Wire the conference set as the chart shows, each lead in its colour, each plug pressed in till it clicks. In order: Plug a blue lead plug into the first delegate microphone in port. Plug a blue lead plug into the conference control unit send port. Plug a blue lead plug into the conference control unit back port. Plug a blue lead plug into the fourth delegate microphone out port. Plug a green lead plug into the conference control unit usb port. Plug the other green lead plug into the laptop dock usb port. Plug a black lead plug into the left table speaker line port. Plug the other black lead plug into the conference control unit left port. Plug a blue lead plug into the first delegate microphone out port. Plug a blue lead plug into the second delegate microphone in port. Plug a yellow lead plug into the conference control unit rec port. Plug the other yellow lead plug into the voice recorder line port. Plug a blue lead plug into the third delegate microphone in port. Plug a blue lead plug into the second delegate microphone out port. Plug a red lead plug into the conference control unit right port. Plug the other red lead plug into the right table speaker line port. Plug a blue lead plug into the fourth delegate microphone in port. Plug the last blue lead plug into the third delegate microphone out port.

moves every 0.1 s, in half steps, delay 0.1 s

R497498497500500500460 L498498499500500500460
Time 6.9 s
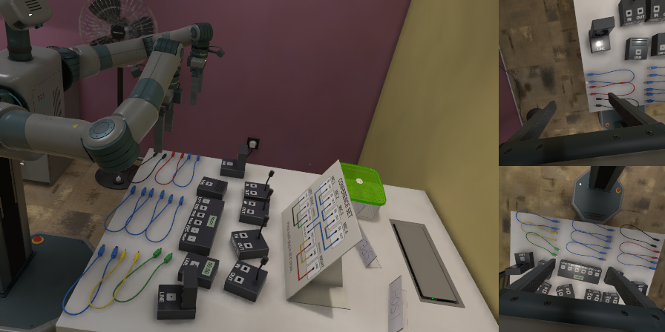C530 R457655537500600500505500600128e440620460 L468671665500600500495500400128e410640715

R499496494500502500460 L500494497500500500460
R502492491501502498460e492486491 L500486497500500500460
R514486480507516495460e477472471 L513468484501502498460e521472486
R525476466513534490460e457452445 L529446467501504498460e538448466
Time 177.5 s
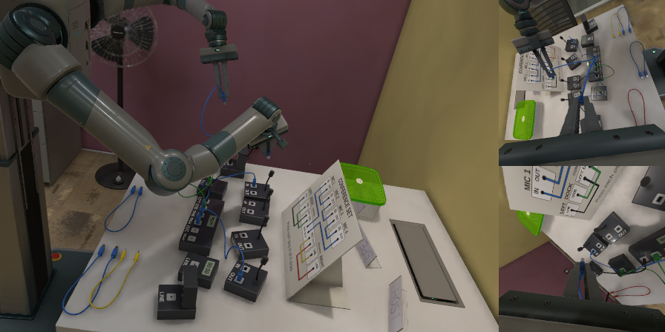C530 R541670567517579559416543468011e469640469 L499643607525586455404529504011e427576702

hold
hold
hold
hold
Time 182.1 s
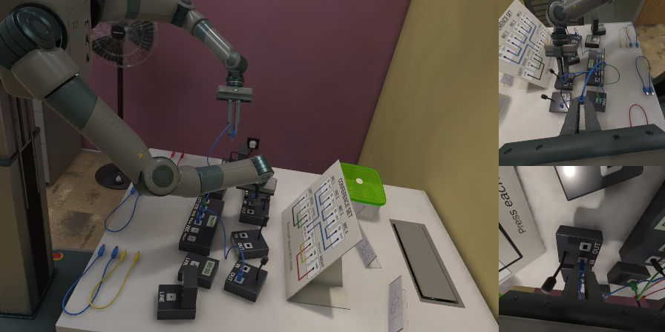C530 R536720568506582557401499511011e460654485 L510677604508582443401500487011e442594693

R498508499
R498512499
R498516499
R498518499
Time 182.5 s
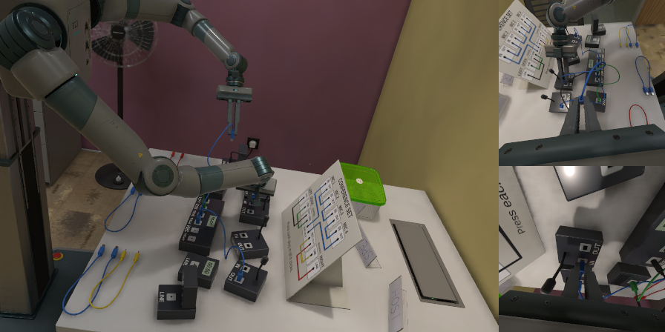C530 R536721568506582557401499511011e460654485 L510676604508582443401500487011e442593693

R498520499
R498516499
R498514499
hold
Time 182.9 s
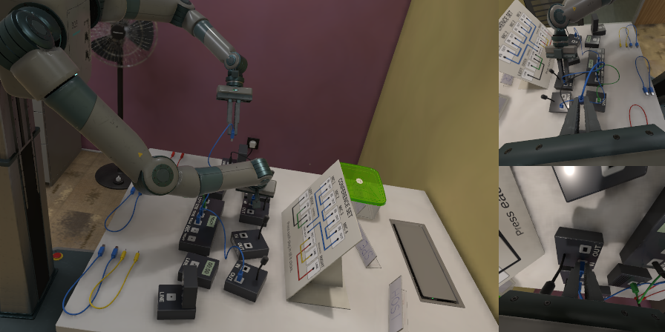C530 R536722568506582557401499511011e460654486 L510676604508582443401500487011e442594693

hold
R498506499
R498500499497500500515
R498498499497500500513
hold
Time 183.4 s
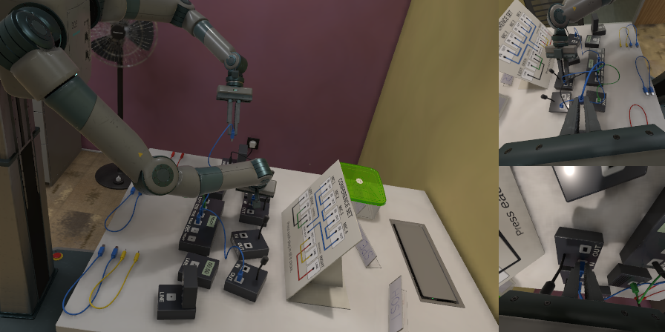C530 R536722568506582557401499511011e460654486 L510677604508582443401500487011e442594693

hold
hold
hold
R496496499
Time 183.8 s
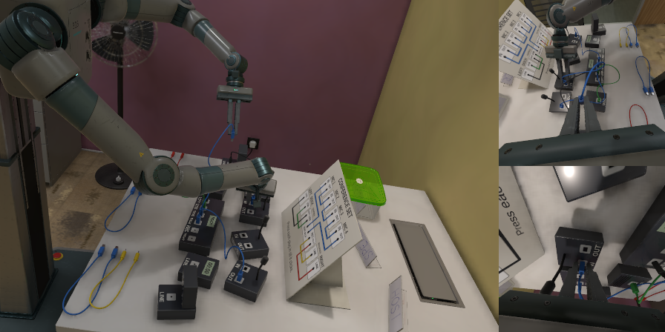C530 R536722568506582556401499511024e460654486 L510677604508582443401500487011e442593693

R495488493
R494474485
R495446468
R495420449
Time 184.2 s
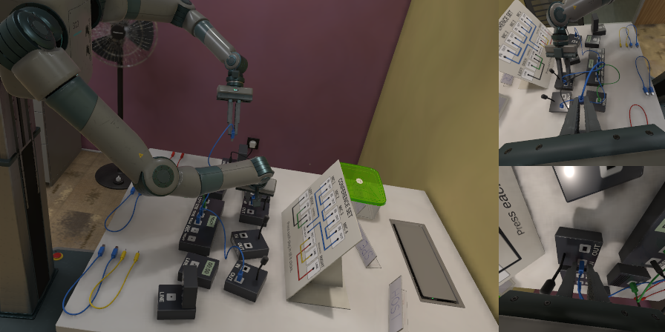C530 R536721567506582556401499511024e460654484 L510677604508582443401500487011e442593693

R493396435
R491382428
R490374427
R488372426
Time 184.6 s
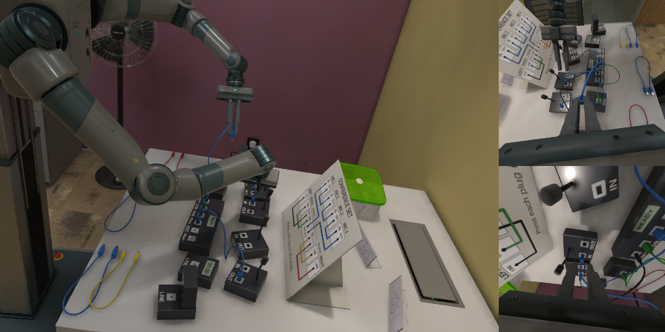C530 R535705557506582556401500512024e460652471 L510677604508582443401500487011e442593693

R488372426
R490372427
R490378433e515460450
R491392438
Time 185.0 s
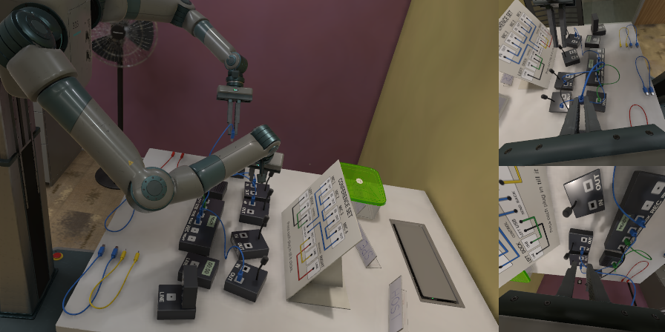C530 R534682545507582556401500512024e462646458 L510677604508582443401500487011e442593693

R493420455
R496450471
R497474487
hold
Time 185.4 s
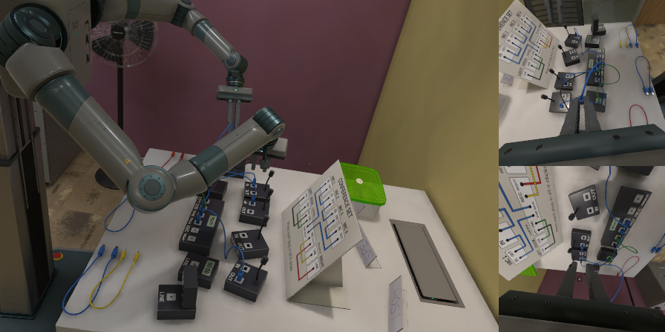C530 R533667536506582556401500511024e463641451 L510677604508582443401500487011e442594693

hold
hold
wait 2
L504496495
L513496490
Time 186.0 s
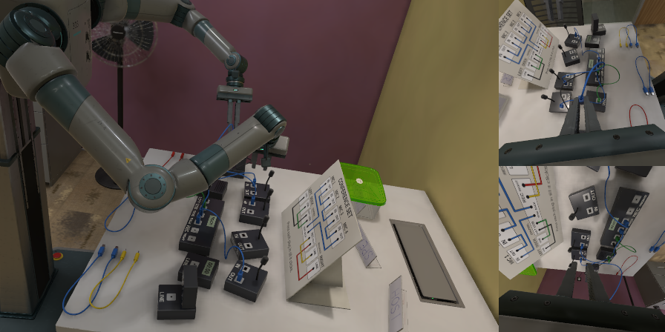C530 R533666535506582556401499511024e464640451 L510677604508582443401500487011e442593693

L535492477
L556488463
L579482448
L595480441500502500500e580506424
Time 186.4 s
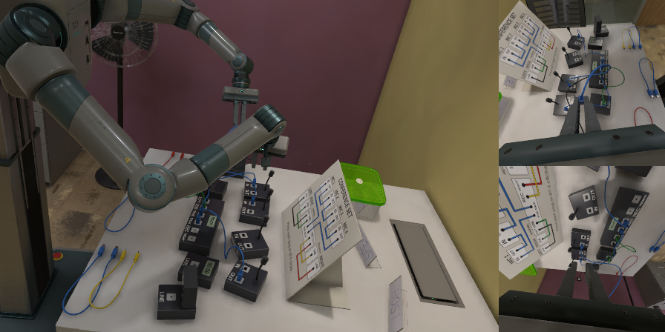C530 R533666536506582556401499511024e464640451 L517675600507582443401500487011e447594689

L601478436501506498500e586506410
R497498497 L599486439501510498500e585508402
L575520453501516498500e569528406
L547562471501518498500e555550413
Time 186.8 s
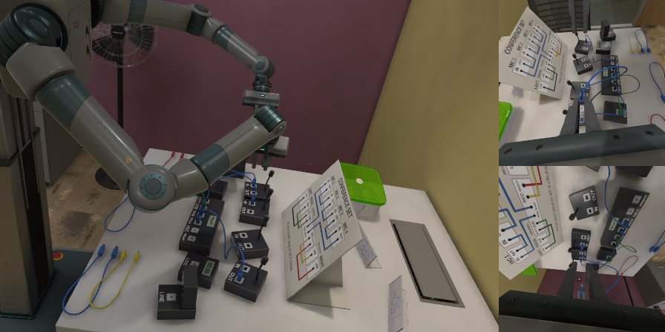C530 R533666535506582556401499511024e464640451 L535673589504582442400499492011e461595675

L519598487501516498500e529568433
L501616496501510498500e516574446
L492622501e504576457
L489620501e501576457
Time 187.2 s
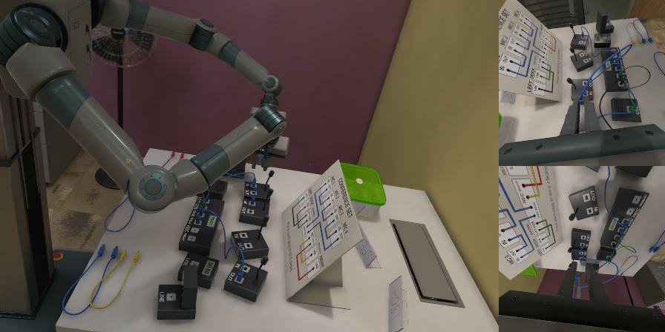C530 R533666535506582557401499511024e464640451 L539690586499582442400499501011e467605663

L490612502e498570458
L492602501e498566455
L493582499e501554457
L493562499
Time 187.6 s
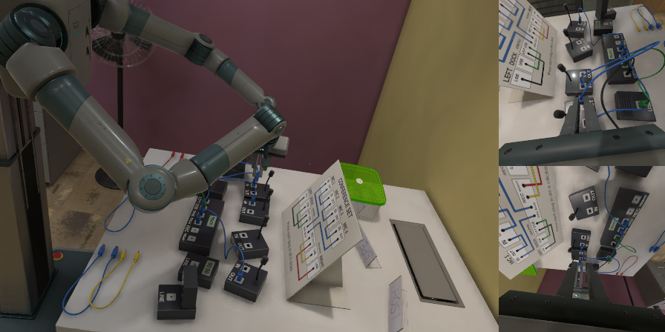C530 R533666535506582556401499511024e464640451 L538710586499582442400499501011e467617656

L496536499
L496518502
L497504500
hold
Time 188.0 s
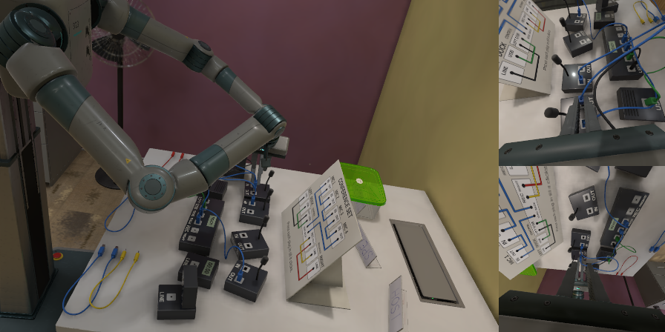C530 R533666535506582557401499511024e464640451 L537717586499582443400500501011e466622653

hold
hold
hold
hold
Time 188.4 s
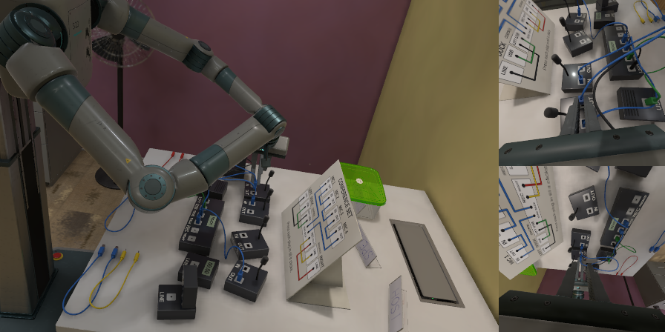C530 R533666535506582557401499511024e464640451 L537717586499582443400500501011e466623653

hold
hold
hold
L499496502
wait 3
L497498500
L497500500
L497506500497500500500
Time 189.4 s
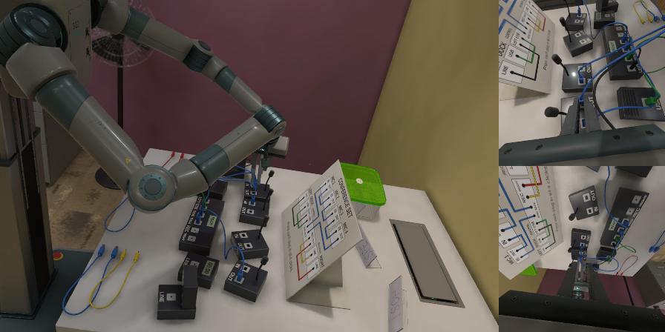C530 R533666535506582557401499511024e464640451 L538717587499582443400500501011e466623653

L497510500
L497512500
L497510497
L497510497
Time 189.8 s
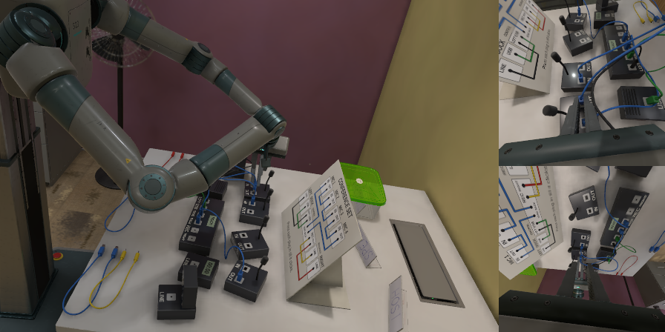C530 R533666535506582557401499511024e464640451 L538719587499581442400499501011e466624651

L497510500
L497510500
L497508500
L497506500
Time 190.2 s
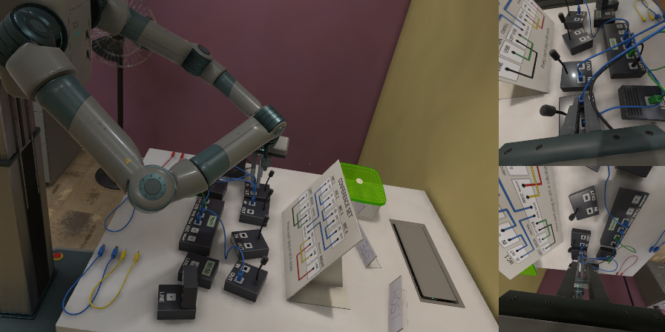C530 R533666535506582557401499511024e464640451 L537721587499581442400500501011e466626650

hold
hold
hold
L497504500
L497508500
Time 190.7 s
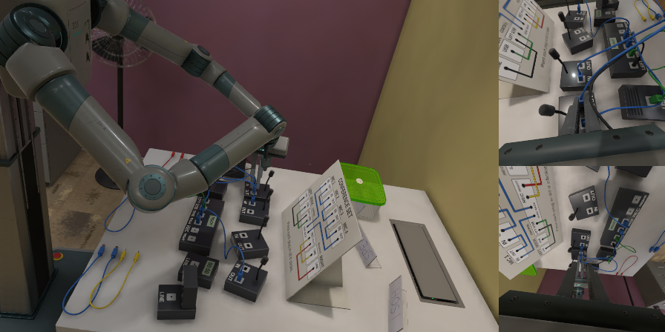C530 R533666535506582557401499511024e464640451 L538721587499581442400499501011e466626649

L497514500
L497518500501500498500
L497520500
L497520500
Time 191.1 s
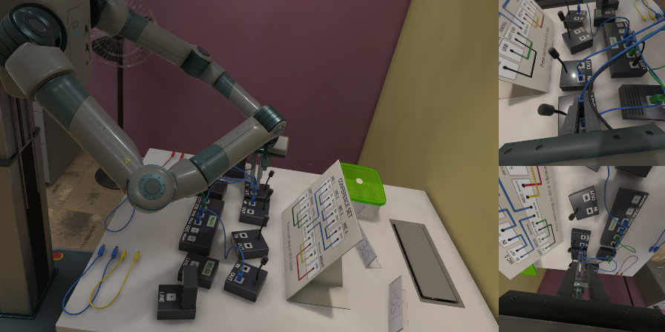C530 R533666535506582557401499511024e464640451 L537722587499581441400500501011e466627648

L497516500
L497516500
hold
hold
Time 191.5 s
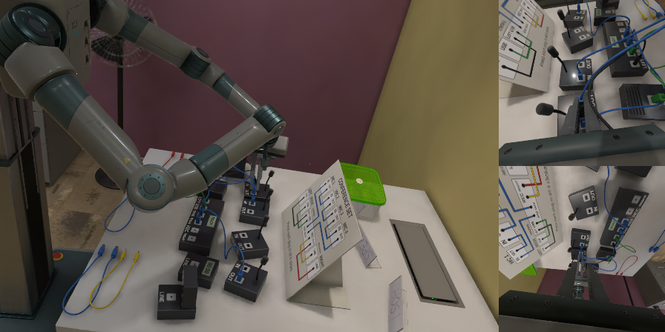C530 R532666535506582557401499511024e464640451 L537723587499581441400500501011e466628647

L497508500
L497502500503500500514
L497500500503500500513
hold
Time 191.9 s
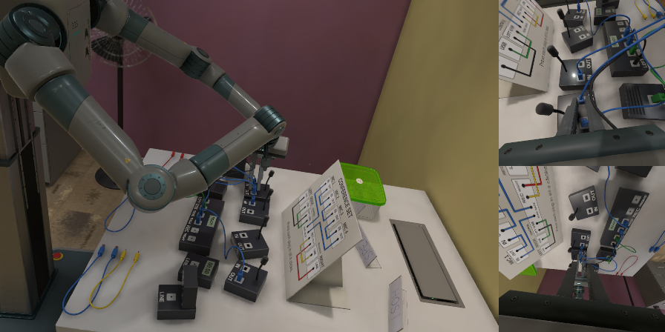C530 R533666535506582557401499511024e464640451 L538724587499581441400500501025e466628648

hold
L496494502
L496488505
L497476513
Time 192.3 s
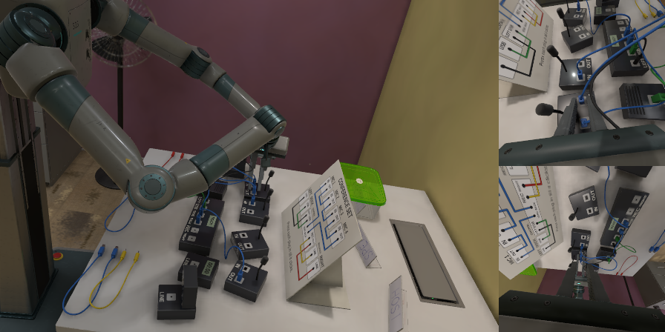C530 R533666535506582557401499511024e464640451 L537723587499581442400500501024e466628648

L499446530e501466534
L498418550e496450556
L498392566e493434569
L498382573e490428569
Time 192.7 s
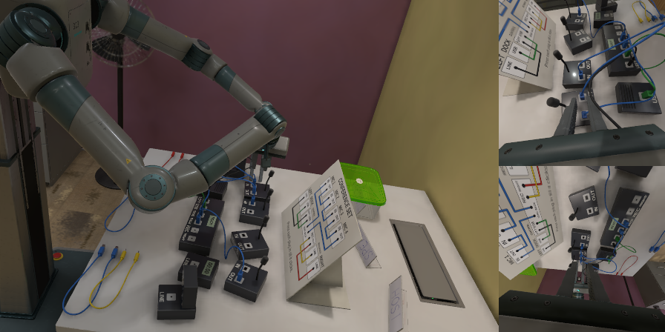C530 R533666535506582557401499511024e464640451 L538713593500582442400500501024e465622655

L499374574
L499372574
L498370573
L498372573e482436547
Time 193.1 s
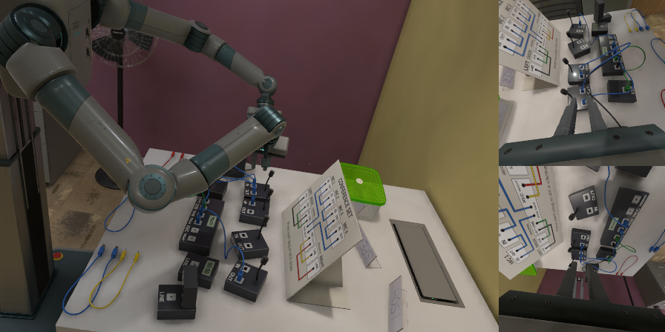C530 R533666535506582557401499511024e464640451 L538692606500582442400500501024e462609669

L497380570e488440537
L496392562e489444530
L497420544
L498450524
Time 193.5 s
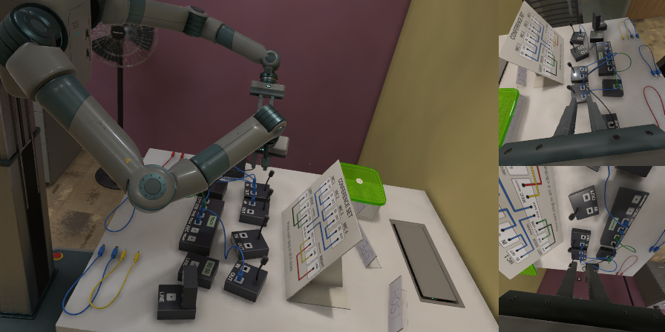C530 R533666535506582557401499511024e464640451 L538671618500581442400500501024e457598678

L497476510
L499490502
hold
hold
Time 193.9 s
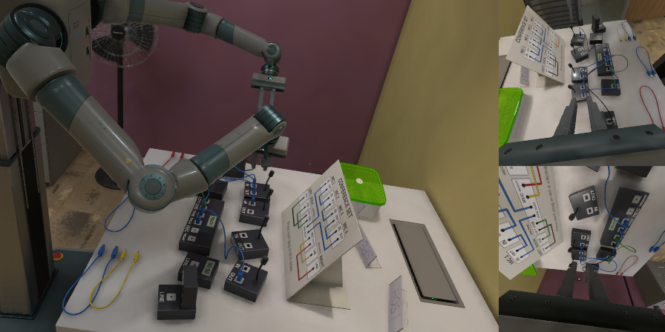C530 R533666535506582556401499511024e464640451 L538667621499581442400500501024e456594680

hold
hold
hold
L498498496
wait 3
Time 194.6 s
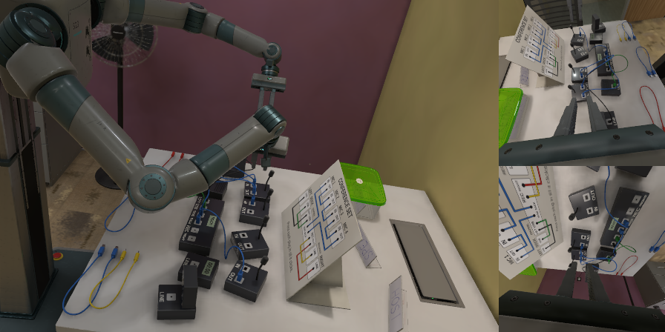C530 R533666535506582556401499511024e464640451 L538667621499581442400500501024e457594680

R497490495500500500506 L496492502500500500506
R493480489500498497500 L495484506
R488454480500484490500 L492466516
R481432472502466481500 L487450523
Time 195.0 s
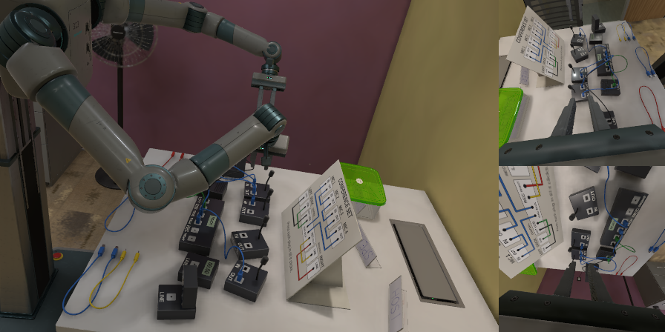C530 R532664534506582556401500510030e464640450 L538666621499581442400500501030e456594680

R476420470503446471500 L481442523
R471422472503434464500 L475444518
R470434473504428460500 L471454510505500504500
R471444476506426458500 L471462504511500506500
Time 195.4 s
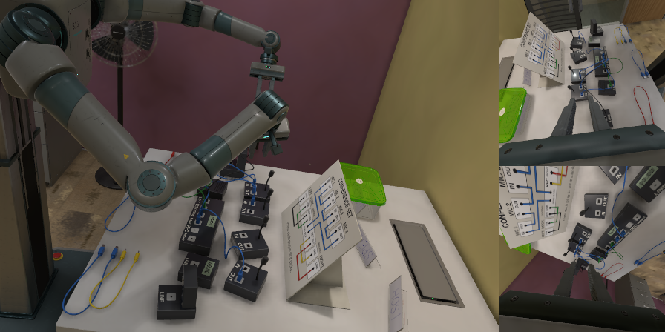C530 R528651530502581559404518478030e465634445 L535657625500581442400500501030e453590684

R472458480507430459500 L472470500515498510500e507462498
R475466483508438465500 L474476500518496510500e509466495
R483478486506456474500e501494498 L480484499515496510500e512474492
R488486493504474485500 L486490499511498506500
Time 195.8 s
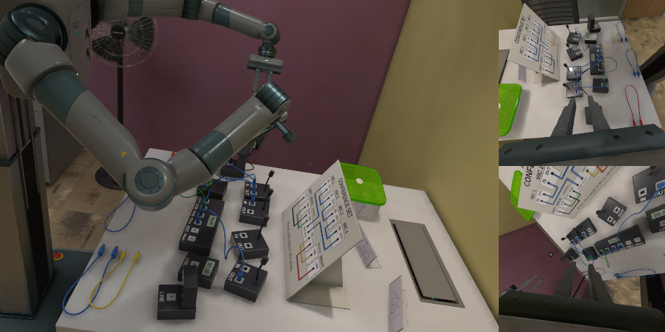C530 R524644526496579561428540444030e465630440 L530652626496586450400495499030e452584686

R491496498502488494500
R496496499
L498498499502500501500
hold
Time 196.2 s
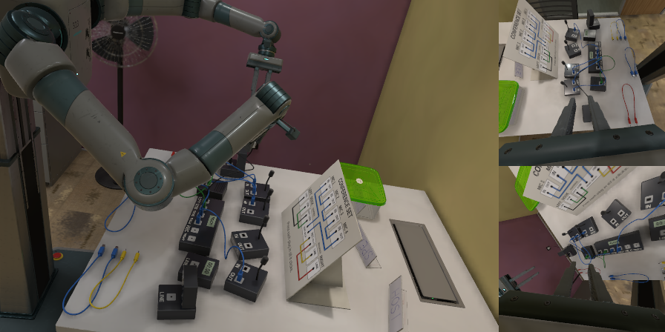C530 R523643526494578562434544439030e465630440 L529651626494588452400493498030e452582686

L497496497
B500499499
B498495492
B493487480
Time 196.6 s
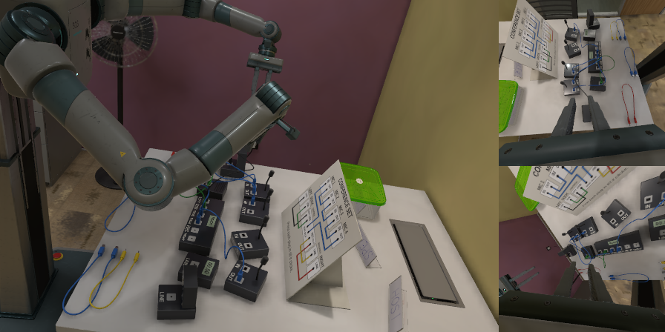C530 R523643525495578562434544439030e465630440 L529651625494588453400492498030e453582685

B488477466
B483468452
B479461441
B475455433
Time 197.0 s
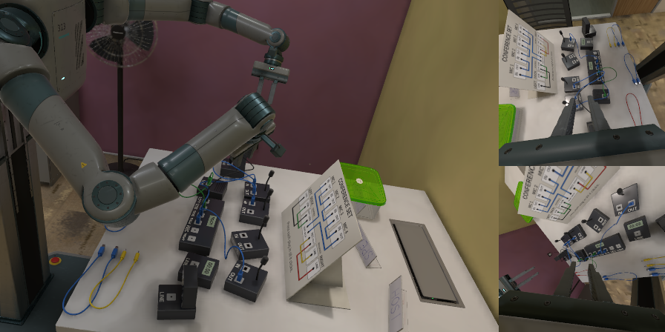C530 R514643496502578562427544447030e450630422 L532651595488588453401492510030e461582668

B473452428
B472452425
B473453426
B475456431
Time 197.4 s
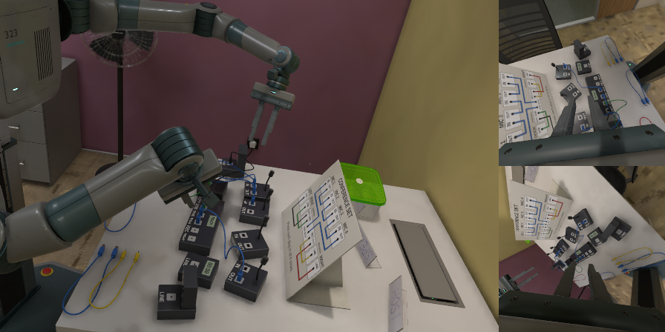C530 R488643445515578561418544464030e411630387 L526651537479588457405492531030e472582625

B478460438
B481466448
B486474461
B492484475
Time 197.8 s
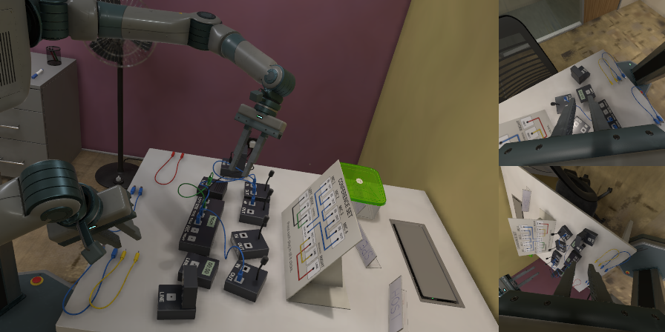C530 R459643408526578557413544479030e371630364 L513651493472588462412492547030e476582586

B497493489
hold
hold
hold
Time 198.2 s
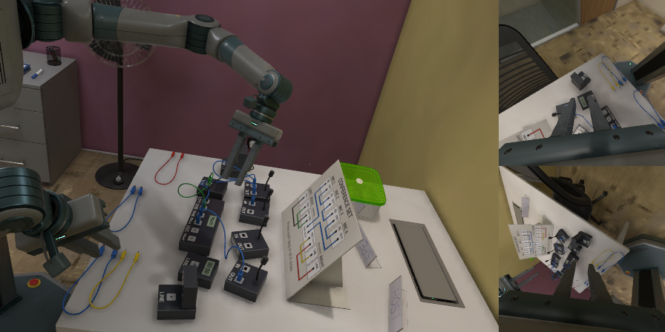C530 R455643403527578556412544481030e361630359 L511651486471588463413492549030e475582576

hold
hold
hold
hold
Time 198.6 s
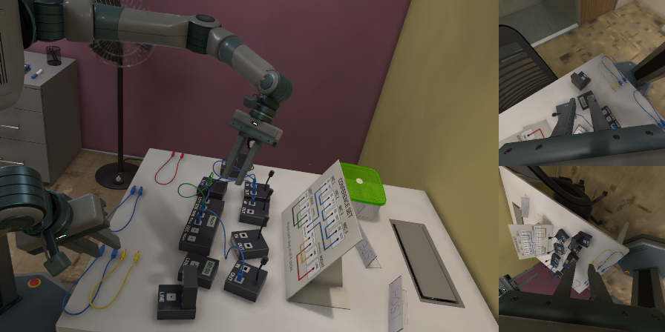C530 R454643403527578556412544481030e361630359 L510651486471588462413492549030e475582577

hold
hold
hold
hold
R496496499500496497500 L494496501503500500500
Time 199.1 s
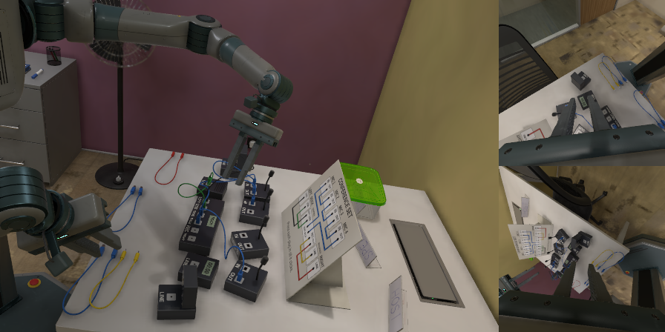C530 R454643403527578556412544481030e361630359 L511651486471588462413492549030e475582577

R493494499498490493500 L493496502506498499500
R487490500496476486500 L488494506514496499500
R479486501493462477500 L481492508524494499500
R472482500492446465500 L472490509537492496500
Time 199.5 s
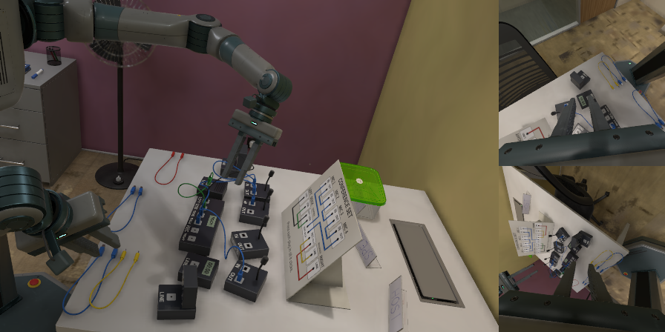C530 R454642403526578557415547475030e360629359 L510651487471589465413491548030e475581576

R466482501490436456500 L465492508545492495500
R463484501489430453500 L461496510550490492500
R462488502491430451500 L458498510553488492500e512460428
R463490504492430450500 L458502510554486490500e510460421
